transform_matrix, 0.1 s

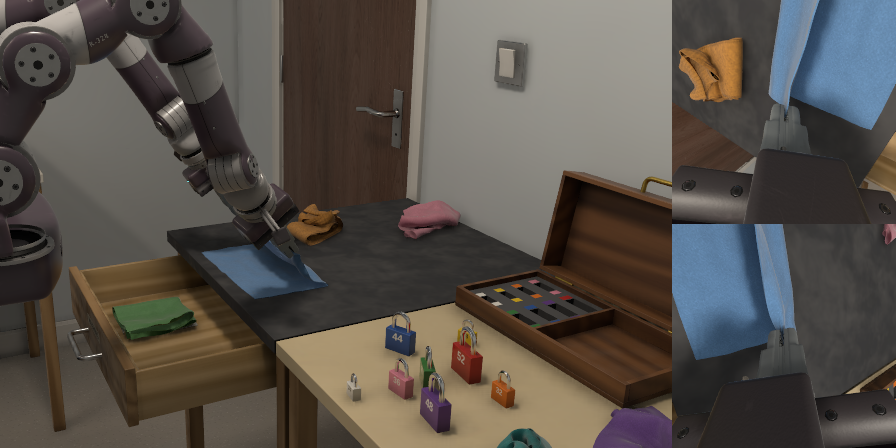R 516 -126 904, 56 34 -76, 80 4 60, 2. L 512 110 911, 53 0 -85, -85 0 -53, 2. Base. Camera -1 -1281 1363, 45 84 -31, 89 -46 2
right matrix: -0.231 0.796 0.560 0.516 0.941 0.037 0.337 -0.126 0.247 0.605 -0.757 0.904; gripper: 0.002
left matrix: -0.001 -0.848 0.530 0.512 -1.000 0.001 0.000 0.110 -0.001 -0.530 -0.848 0.911; gripper: 0.002
base: 0.000 0.000 0.000

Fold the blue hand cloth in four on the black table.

right matrix: -0.230 0.799 0.556 0.496 0.941 0.037 0.337 -0.127 0.249 0.600 -0.760 0.887; gripper: 0.005
left matrix: -0.001 -0.848 0.529 0.489 -1.000 0.001 0.000 0.110 -0.001 -0.529 -0.848 0.892; gripper: 0.000
